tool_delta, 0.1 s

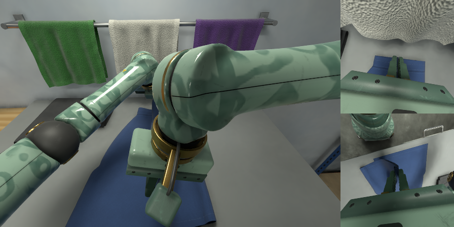R -27 281 142, -27 96 -1, -96 -27 -5, 10. L -69 352 569, 3 82 57, 100 -1 -3, 5. Base. Head 5 38. Camera 1258, 0 62 79, 100 0 0

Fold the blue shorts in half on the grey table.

R500524522496500500496 L497494506495500497495 B500500500 E500500
